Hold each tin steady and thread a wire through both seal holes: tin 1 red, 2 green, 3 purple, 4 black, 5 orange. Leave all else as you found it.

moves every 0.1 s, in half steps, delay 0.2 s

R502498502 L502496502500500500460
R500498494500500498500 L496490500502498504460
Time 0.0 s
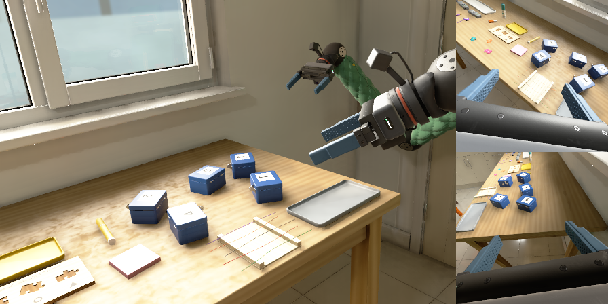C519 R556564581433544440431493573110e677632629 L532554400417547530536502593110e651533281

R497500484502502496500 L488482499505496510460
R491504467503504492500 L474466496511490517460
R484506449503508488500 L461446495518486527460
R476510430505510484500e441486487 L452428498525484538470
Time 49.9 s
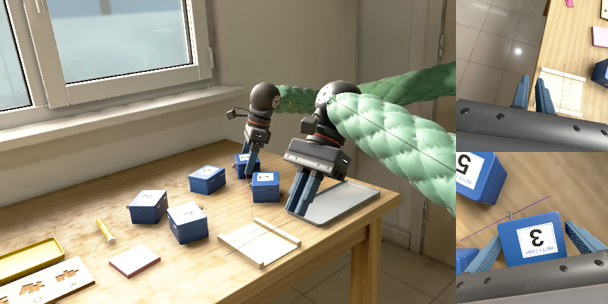C519 R502608520467594497491500600110e608584609 L522587404453580462436499577013e593559309

R516456497500494502500
R513450491504486502500
R509452481508476501500
R500460470512462501500
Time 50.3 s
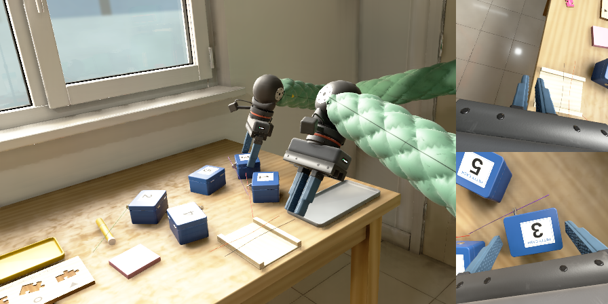C519 R504602520466594497488499599110e608581610 L522587404453580462436499577013e593559309

R491474461516452501500
R484480455518444503500
R482486453518442505500
R482486453518440505500
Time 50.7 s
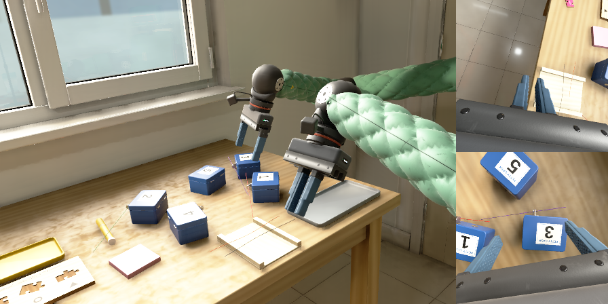C519 R502595513466594496459489591110e604575607 L522587404453580462436499577013e593559309

R482488453518440505500
R482486451518440505500
R482488451518440505500
R482488451519440507500
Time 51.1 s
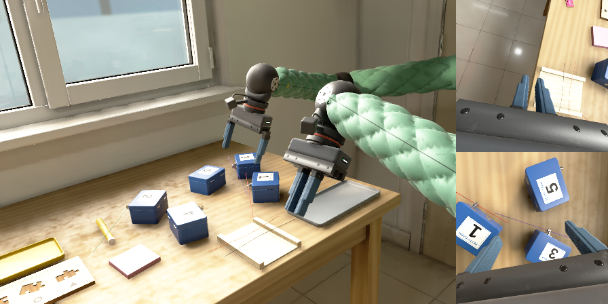C519 R498593502465594494425476562110e598568601 L522587404453580462436499577013e593559309

R482490451519440507500
R482490451519440507500
R482490451521440506500
R482492449521440506500
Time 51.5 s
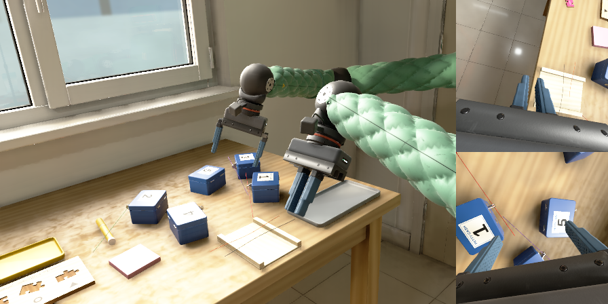C519 R494591492465593492408467520110e593562593 L522587404453580462436499577013e593559309

R480490451519440507500
R482492451519440509500
R482494453519440509500
R482494453521440508500
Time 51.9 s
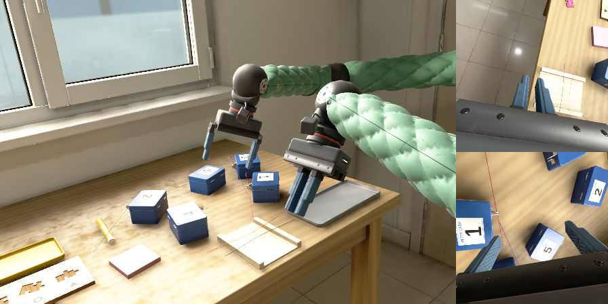C519 R489590481465593490411464473110e588557584 L522587404453580462436499577013e592559309

R482494451521442508500e480498443
R482496451519442509500e482498445
R482498451519440509500e482496443
R482496453521440508500
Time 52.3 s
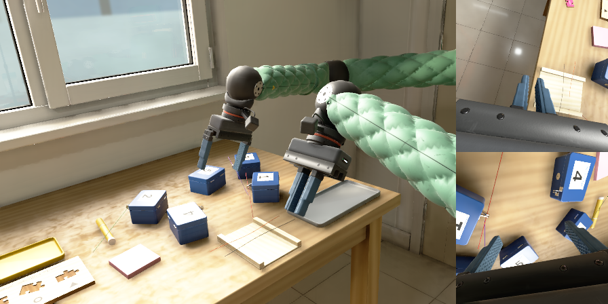C519 R485590472464593489431466437110e584553575 L522587404453580462436499577013e592559309

R484500451521442508500
R482496451519442511500
R482496453519442511500
R482500453519442511500 L502496502
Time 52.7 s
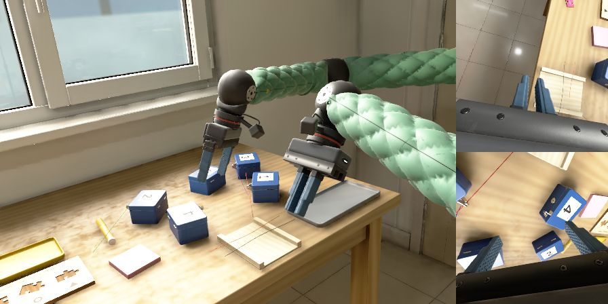C519 R480590459464592487473476407110e581550565 L522587404453580462436499577013e592558309

R482500453519442511500
R484498455519444511500
R487498461517452511500
R490498471513462509500
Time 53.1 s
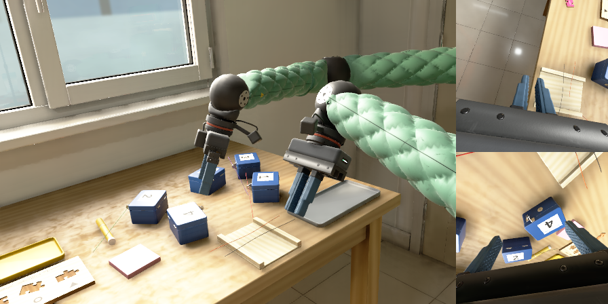C519 R475591449464592484516490402110e578548555 L522587404453580462436499577013e592558309

R494498480508474505500
R497496490504486504500
hold
hold
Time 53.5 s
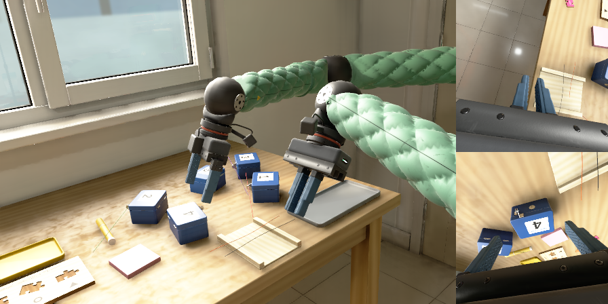C519 R473591443464592483540499408110e577546548 L522587404453580462436499577013e592558309

R504496500500500500500
hold
R500500500
R498506500
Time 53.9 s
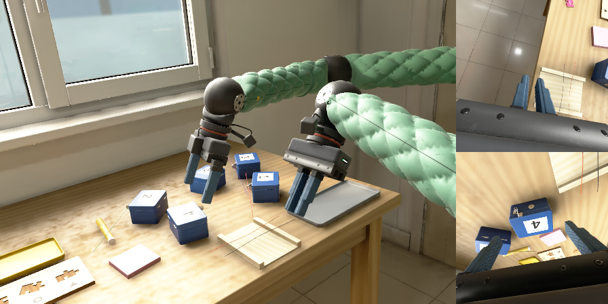C519 R473591443463592483542500409110e577546547 L522587404453580462436499577013e592558309

R494518498
R490530495
R483538493
R481546493
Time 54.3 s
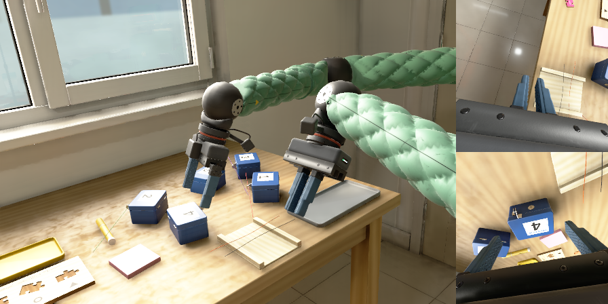C519 R471594442464592483542500409110e577547546 L522587404453580462436499577013e592558309

R483546493
R487538493
R490524497
R494516498
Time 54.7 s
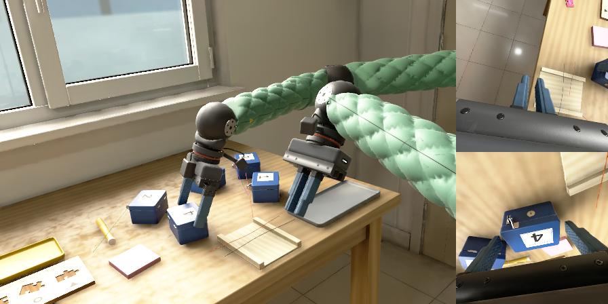C519 R468604440464592483542500409110e577552541 L522587404453580462436499577013e592558309

R498508498
hold
hold
hold
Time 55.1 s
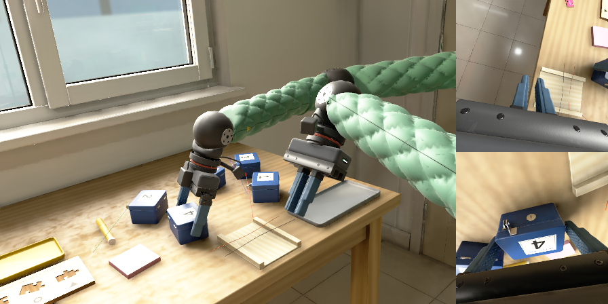C519 R465608440464592483542500409110e576555538 L522587404453580462436499577013e592558309

R504496502500500500460
R504496502500500500460
R502496502500500500460
R502496502500500500460
R502496502500500500490
R504496502500500500490
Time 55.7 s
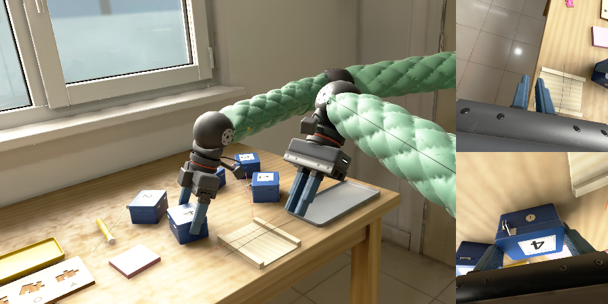C519 R466608440464592483542500409089e576555538 L522587404453580462436499577013e592558309

R504490502500500500490 L500496506
R502480502 L495498514
R502464502 L486500529
R504448502500502500500e501494482 L479504544
R505434508498508500500e499488486 L472512558
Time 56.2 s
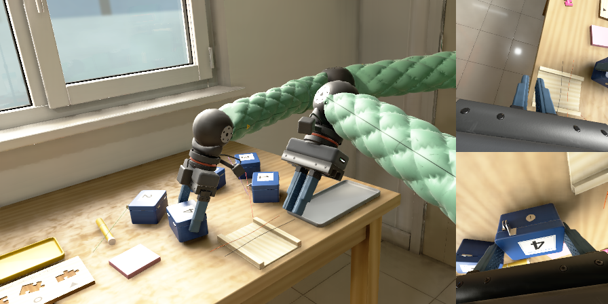C519 R465606440464592483542500409090e576554538 L521587406453580462436499577013e591559310

R507434517496516496500e499480492 L467520567e443512561
R510440529493528492500 L465526569500500500500e444494559
R515458541491540489500 L470528558
R518468551489550487500 L479524542
